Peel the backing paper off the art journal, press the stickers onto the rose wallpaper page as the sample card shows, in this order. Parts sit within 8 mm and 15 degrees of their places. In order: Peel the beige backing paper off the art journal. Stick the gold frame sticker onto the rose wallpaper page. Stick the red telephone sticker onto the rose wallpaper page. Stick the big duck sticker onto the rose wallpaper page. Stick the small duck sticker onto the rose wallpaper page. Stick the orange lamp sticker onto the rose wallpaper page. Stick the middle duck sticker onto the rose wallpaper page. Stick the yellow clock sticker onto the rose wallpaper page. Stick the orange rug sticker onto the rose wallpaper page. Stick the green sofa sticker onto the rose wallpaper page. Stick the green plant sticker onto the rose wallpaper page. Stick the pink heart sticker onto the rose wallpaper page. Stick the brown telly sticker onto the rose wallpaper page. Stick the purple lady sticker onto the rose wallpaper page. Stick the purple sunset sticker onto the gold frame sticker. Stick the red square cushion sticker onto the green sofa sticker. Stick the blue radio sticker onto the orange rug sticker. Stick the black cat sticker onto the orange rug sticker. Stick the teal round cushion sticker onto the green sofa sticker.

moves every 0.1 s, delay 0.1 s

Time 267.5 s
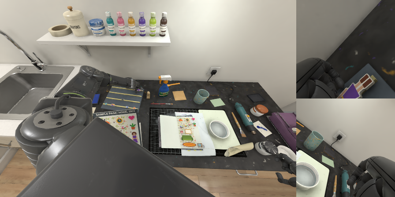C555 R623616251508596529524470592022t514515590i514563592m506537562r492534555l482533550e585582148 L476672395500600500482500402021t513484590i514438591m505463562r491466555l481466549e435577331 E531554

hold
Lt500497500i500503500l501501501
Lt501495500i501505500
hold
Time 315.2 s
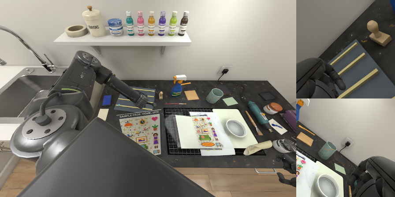C555 R623615251508595529524470592022t514515590i514563592m506537562r492534555l482533550e585582149 L491657349500600500491500400012t514478591i514443591m505464562r492466555l482467550e431565333 E531554

L476504495500506500500e470504486
L486502497
hold
hold
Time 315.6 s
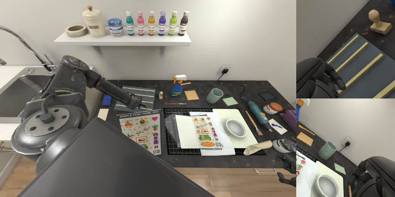C555 R623615251508596529524470592022t514515590i514563592m506537562r492534555l482533550e585582149 L485658348500600500485500401012t514478591i514443591m505464562r492466555l482467550e424566330 E531554

L499500499
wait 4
L500500499
hold
hold
L500505499
L500512500e502509499
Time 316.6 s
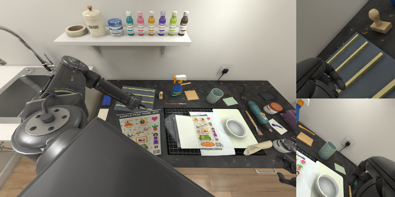C555 R623615251508595529524470592022t514515590i514563592m506537562r492534555l482533550e585582149 L485658347500600500485500401012t514478591i514443591m505464562r492466555l482467550e423566330 E531554

L500521500500501500500e504518497
L499527500e508520498
L499529500
L499526500
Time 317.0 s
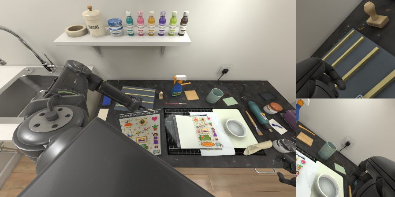C555 R623615251508596529524470592022t514515590i514563592m506537562r492534555l482533550e585582149 L485666348500600500484500401012t514478591i514443591m505464562r492466555l482467550e425571330 E531554

L499520500
L500514499
L500508499
hold
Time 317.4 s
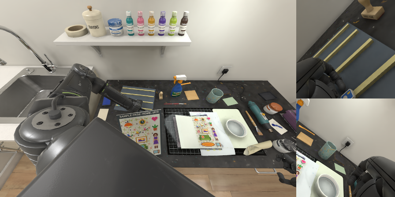C555 R623615251508596529524470592022t514515590i514563592m506537562r492534555l482533550e585582149 L485671348500600500484500401012t514478591i514443591m505464562r492466555l482467550e427574329 E531554

hold
Lt500497500i500503500
Lt500495500i500505500
hold
Li500505500
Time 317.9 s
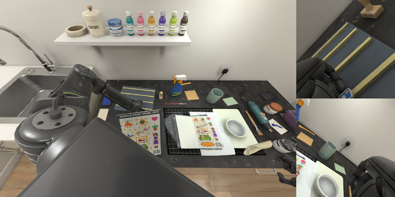C555 R623615251508596529524470592022t514515590i514563592m506537562r492534555l482533550e585582149 L485672348500600500484500401007t514475591i515446592m505464562r492466555l482467550e427575329 E531554

Lt500503500i501505500
Li501505500
Lt500500499i500501499
L499500499t500496498i500503497m500500499r500500499l500500499
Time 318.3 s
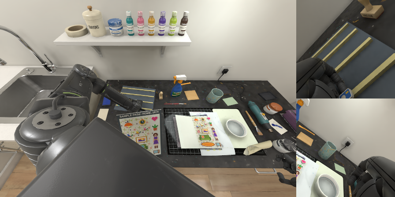C555 R623615251508596529524470592022t514515590i514563592m506537562r492534555l482533550e585582149 L485672348500600500484500401007t514476591i515450592m505464562r492466555l482467550e427575329 E531554

Lt501493497i501505496m500500497r500500497l500500498
hold
Lt501494498i501506498m500500497l501500498
Lm500500497r500500498l501499498
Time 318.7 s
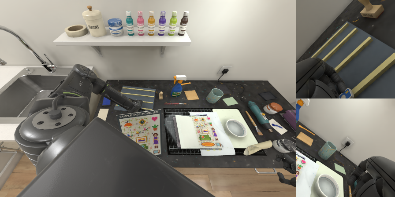C555 R623615251508596529524470592022t514515590i514563592m506537562r492534555l482533550e585582149 L485672348500600500484500401004t515473589i515451591m505464559r492466553l482467548e427575329 E531554

Lr500500498
Li501507497m500500497r500500498l500500498
Lt500494498r500500498l500500498
hold
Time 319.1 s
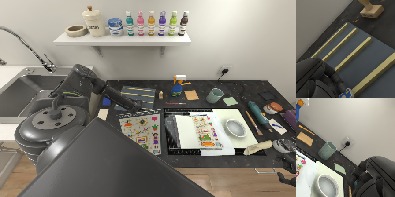C555 R623615251508595529524470592022t514515590i514563592m506537562r492534555l482533550e585582149 L485672348500600500484500401003t515473590i515451591m505464556r492466551l482466546e427575329 E531554

L499498500m500500498r500500498l500500498
L499493499
L500486499
L502473500m500499499r500499499l500499499
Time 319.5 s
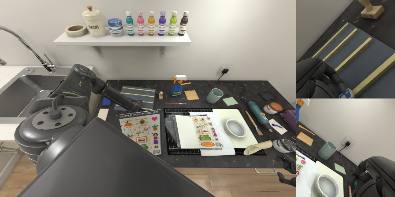C555 R623615251508596529524470592022t514515590i514563592m506537562r492534555l482533550e585582149 L485671348500600500484500401003t514473590i515451591m505464554r492466549l482466543e427574329 E531554

L506463501501499500500
L521459505500494500500e506483508
L538462509500488500500
L555470512500484500500r499499499
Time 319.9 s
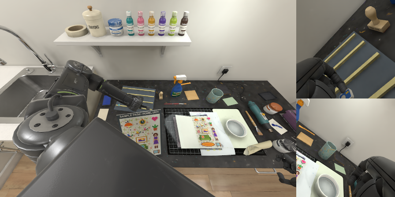C555 R623615251508595529524470592022t514515590i514563592m506537562r492534555l482533550e585582149 L490659349500600500490500401004t514473590i515451591m505463553r492465548l482465543e428569331 E531554

L565478513500481500500
L571485511500480500500e575506516
L574488508500479500500e587498513
L574490505500479500500e594488508
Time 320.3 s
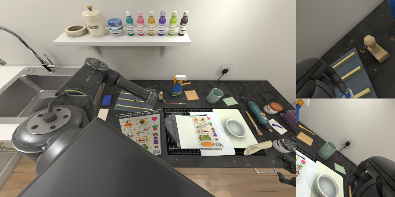C555 R623615251508596529524470592022t514515590i514563592m506537562r492534555l482533550e585582148 L511653353500600500511500401004t514473590i515451591m505463553r491465547l482465543e449571336 E531554

L571491503500480500500e594484500
L564492501501482500500e587484492
L554493500501484500500e574487487
L540495500501488499500e555490487
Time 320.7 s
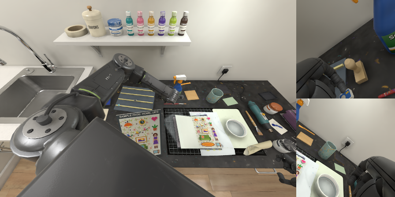C555 R623615251508596529524470592022t514515590i514563592m506537562r492534555l482533550e584582148 L532651354499600500532500405004t514473590i515451591m505463553r491465547l482465543e476566335 E531554

L527496500501492499500e538493489
L515497500
L507498500
L502499500500499500500
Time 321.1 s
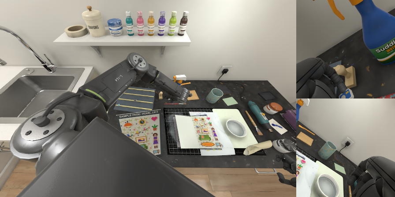C555 R623615251508596529524470592022t514515590i514563592m506537562r492534555l482533550e584582149 L540650354500600500538500408004t514473590i515451591m505463553r491465547l482465543e486564333 E531554

hold
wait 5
L498499499
hold
L498499500
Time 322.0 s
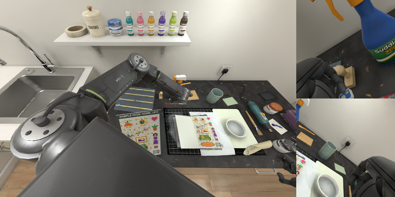C555 R623615251507595529524470592022t514515590i514563592m506537562r492534555l482533550e584582149 L540650354500600500539500408004t514473590i515451591m505463553r491465547l482465543e486564332 E531554

hold
hold
B498498496
B492492485
L499499498 B482485469
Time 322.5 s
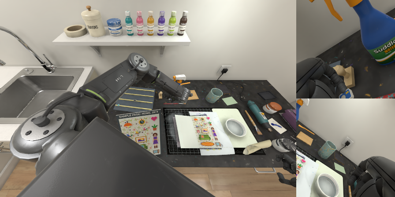C555 R623615250508596528524471592022t514515590i514563592m506537562r492534555l482533550e585582147 L540651353500600500539500408004t514473590i515451591m505463553r491465547l482465543e486564331 E531554

B473477454
B466472442
Lt502494498r500499500 B462468434
B460467431
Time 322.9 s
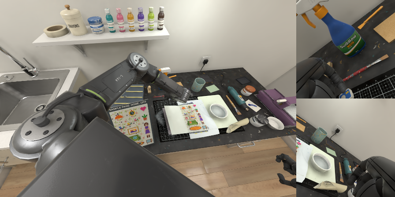C555 R622615250508596529524470592022t514515590i514563592m506537562r492534555l482533550e585582153 L539650353500600500539500408004t514473590i515451591m505463553r491465547l482465543e482564335 E531554

B461468432
B464471438
B470475447
B478481461
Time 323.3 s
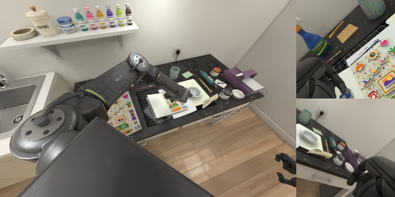C555 R622615251507595529524470592022t514515590i514563592m506537562r492534555l482533550e584582150 L539650355500600501539501408004t515474590i515451591m505463553r491464547l482465543e485564334 E531554

B487489477
hold
hold
hold
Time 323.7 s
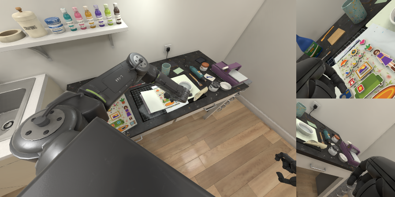C555 R622615251508595529524470592022t514515590i514563592m506537562r492534555l482533550e584582150 L539650355500600500539501408004t515474590i515451591m505463553r491464547l482465543e485565334 E531554

hold
hold
hold
hold
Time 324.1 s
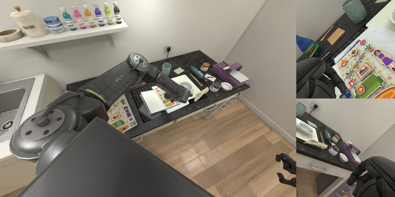C555 R623615250507595529524470592022t514515590i514563592m506537562r492534555l482533550e584582149 L540650354500600500539500408004t515474590i515451591m505463553r491464547l482465543e486564333 E531554

hold
L499504501
L499508500
L499517500
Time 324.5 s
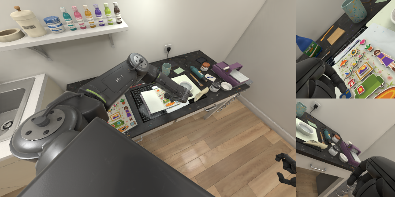C555 R623615250508596529524470592022t514515590i514563592m506537562r492534555l482533550e584582148 L540651354500600500539500408004t515474590i515451591m505463553r491464547l482465543e486565332 E531554

L499524500
L499530501
L499531501
L499529502
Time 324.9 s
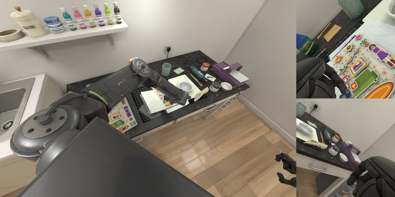C555 R623615251507596529524470592022t514515590i514563592m506537562r492534555l482533550e584582149 L540660354500600500539500408004t515474590i515451591m505463553r491464547l482465543e488571330 E531554

L499526501
L499522501
L499518500e507512492
L499513500500500499500e506508494
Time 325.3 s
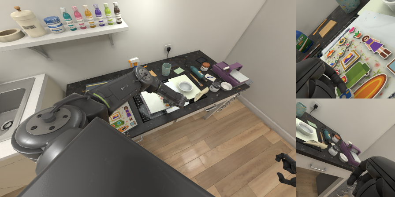C555 R623615251508595529524470592022t514515590i514563592m506537562r492534555l482533550e584582149 L540667355500600500539500408004t515474590i515451591m505463553r491464547l482465543e489576327 E531554

L499510500t500495498i501505498
Lt500498499i500502499
Lt500501500i500499500
Lt500501500
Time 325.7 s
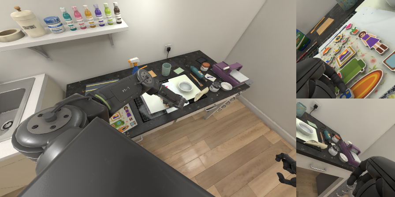C555 R623615251507595529524470592022t514515590i514563592m506537562r492534555l482533550e584582149 L540670355500600500539500408005t515474590i515451592m505463553r491464547l482465543e491579326 E531554

Lt500502500i500498500
Lt500503500i500498500
Lt500504500i499496499
hold
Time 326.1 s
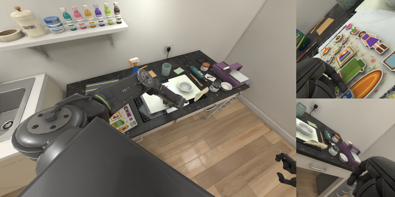C555 R623615251507595529524470592022t514515590i514563592m506537562r492534555l482533550e584582149 L540670355500600500539500408009t515477590i515449592m505463553r491464547l482465543e491579326 E531554

Lt500499500i499497500m500501502r500500501l500500501
Lt500498500m500500505r500500503l500501504
Lm500501506r500501504
L499496499i500499500m500500505r500501504l500501502
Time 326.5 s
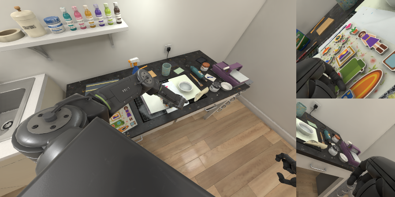C555 R623615251507595529524470592022t514515590i514563592m506537562r492534555l482533550e584582149 L540670355500600500539500408010t515477590i514445591m505463557r491464550l482466546e491579326 E531554

L499493499t500497500i500502500m500500505r500502506l501501504
L499491500t500495500i501505500l501501504
L498493500r500501503
L498495500i501505500
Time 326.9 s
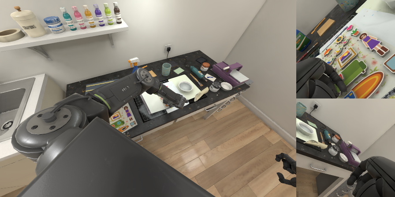C555 R623615251507595529524470592022t514515590i514563592m506537562r492534555l482533550e584582149 L540669355500600500539500408006t515474591i515448592m505463562r491466555l482467550e490577326 E531554

Li500505500
L499499500t500499500i500505500
L499501500t500498500i500505500
L499503499t500497500i501505500
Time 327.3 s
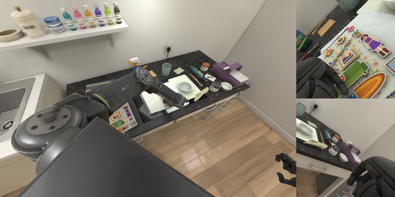C555 R623615251507595529524470592022t514515590i514563592m506537562r492534555l482533550e584582149 L540668355500600500539500408000t515471591i516454592m506463562r491466556l482467550e490577327 E531554

L499505499t500496500
L499507499t500496500
L498507500t500496500
Lt500496500
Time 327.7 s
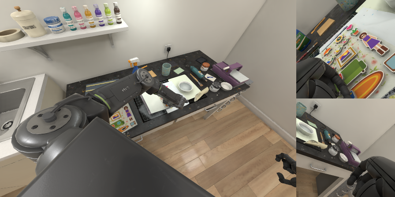C555 R623615251508595529524470592022t514515590i514563592m506537562r492534555l482533550e584582149 L540669355500600500539500408000t515468591i516457591m506463562r491466556l482467550e490578326 E531554

Lt500496500
Lt500501500
Lt500498499i500503499m500500499r500500499l500500499
Lt501496497i501505497m500500497r500500497l500500498
L499504499t501494497i501506497l501500498
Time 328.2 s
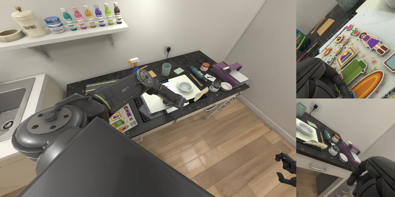C555 R623615251508595529524470592022t514515590i514563592m506537562r492534555l482533550e585582149 L540670356500600500539500408000t514467590i516458590m506463562r491466555l482467550e490578327 E531554

L499503499m500500497l501500498
L499499499m500500497r500500498l501499498
L499493499r500500498
L499482499m500500497r500500498l500500498
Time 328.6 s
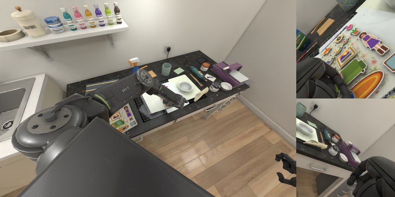C555 R623615251507595529524470592022t514515590i514563592m506537562r492534555l482533550e585582149 L540670355500600500539500408000t514467589i517458590m506463558r492466552l483467547e490578327 E531554

L498470500l500500499
L496459500500501500500t501498499i500500499m499500500e491469515
L493454500500502500500t500506501i499492500m500500504r500500502l500500502e486464517
L489456501500504500500t500510502i498486501m500501506l500500503e487460516
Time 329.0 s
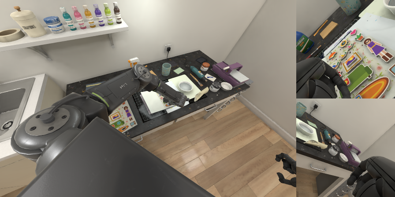C555 R623615251507595529524470592022t514515590i514563592m506537562r492534555l482533550e584582148 L540662355500600500539500408000t514467590i517459591m505463556r492467551l482467546e488573329 E531554

L486462501499504500500t500511502i498487501m500500505l500501503e486462514
L487471501499504501500t500507501m500500503r500500502e488469510
L489480501499503501500t500503499l500500502e492479506
L492488500r500500502
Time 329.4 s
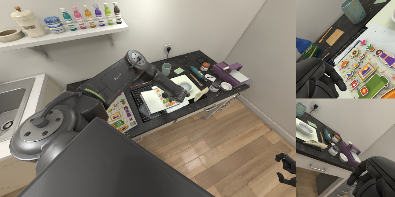C555 R623615251507595529524470592022t514515590i514563592m506537562r492534555l482533550e584582149 L537650355501600500535500406011t515477592i515444591m505464562r492467553l482468549e483561334 E531554

hold
hold
hold
hold
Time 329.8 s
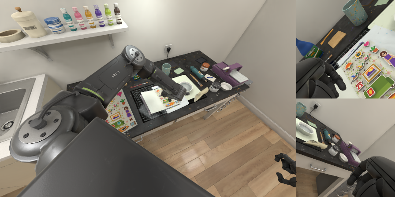C555 R623616251508595529524470592022t514515590i514563592m506537562r492534555l482533550e584582149 L535648355500600500533500406012t514478590i515444591m505464562r492467555l482467550e482559335 E531554

B502501503
B506503512
L499500501 B513506525
B520510538
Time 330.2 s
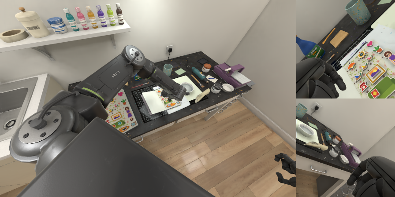C555 R623616251507595529524470592022t514515590i514563592m506537562r492534555l482533550e584582148 L535647356500600500533500406012t514478590i515444591m505464562r492467555l482467550e483559336 E531554

B527514549
B532517559
B536519567
B538520573
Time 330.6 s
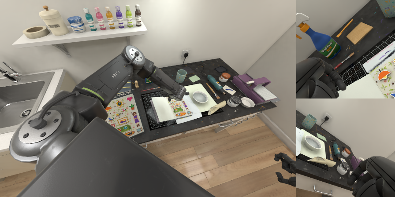C555 R623616251507595529524470592022t514515590i514563592m506537562r492534555l482533550e582582145 L535648356500600499533500406012t514478590i515444591m505464562r492467555l482467550e484559333 E531554

B539521576
B539522576
B539521574
B537520569
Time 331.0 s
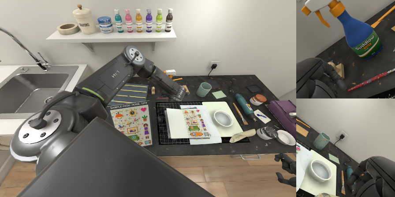C555 R622616251507596529524470592022t514515590i514563592m506537562r492534555l482533550e581582144 L535648356500600499533500406012t514478590i515444591m505464562r492467555l482467550e484559333 E531554

B533518563
B528515554
B523511544
B517508531
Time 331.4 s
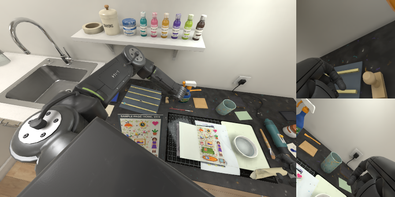C555 R623616250508596528524471592022t514515590i514563592m506537562r492534555l482533550e584582147 L535648355500600499533499406012t514478590i515444591m505464562r492467555l482467550e482558334 E531554

B510505518
hold
hold
hold
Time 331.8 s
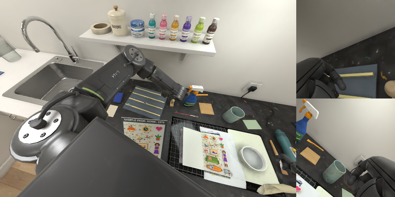C555 R623616250508596529524471592022t514515590i514563592m506537562r492534555l482533550e584582147 L535648355500600499533499406012t514478590i515444591m505464562r492467555l482467550e482558334 E531554

hold
hold
hold
hold
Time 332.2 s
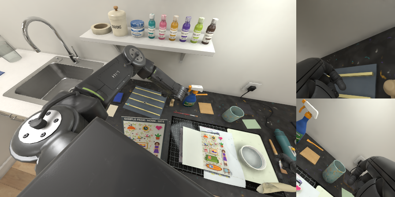C555 R623616251507596529524470592022t514515590i514563592m506537562r492534555l482533550e584582149 L535648356500600499533500406012t514478590i515444591m505464562r492467555l482467550e482559335 E531554

hold
L493500500500502500500
L486502501500504500500
L472505503500508500500
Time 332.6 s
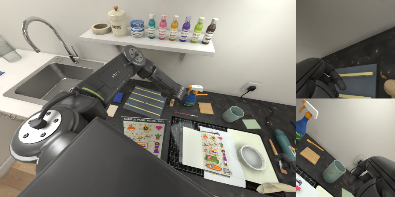C555 R623616251507595529524470592022t514515590i514563592m506537562r492534555l482533550e584582149 L534648356500600499532500405012t514478590i515444591m505464562r492467555l482467550e480558336 E531554

L459507505501512500500
L445511506500517499500
L435513507500520499500e429504509
L431516506500523500500e416513503
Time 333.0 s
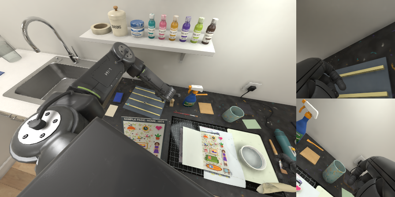C555 R623616251507595529524470592022t514515590i514563592m506537562r492534555l482533550e584582148 L522650358500600500519500402012t514478590i515444591m505464562r492467555l482467550e471557338 E531554

L432518505500523500500e410522494
L439516505500521500500e418522487
L448515505500518500500e432518484
L461511504501514500500e450513485
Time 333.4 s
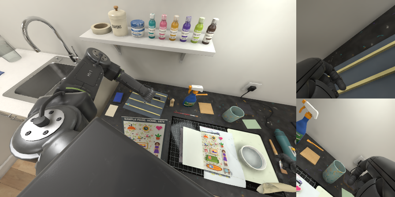C555 R623616251508595529524470592022t514515590i514563592m506537562r492534555l482533550e585582148 L500657360500600500492500400012t514478590i515444591m505464562r492467555l482467550e440564336 E531554

L473508502501510500500e465508488
L485504501500506500500
hold
L497500500
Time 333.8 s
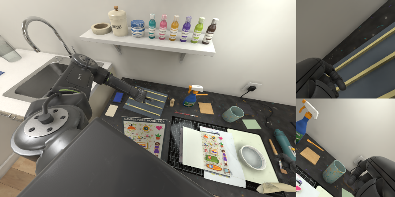C555 R623616251508595529524470592022t514515590i514563592m506537562r492534555l482533550e585582149 L493659361499600500483500401012t514478590i515444591m505464562r492467555l482467550e432566334 E531554

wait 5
L500500500
hold
hold
hold
L500505499
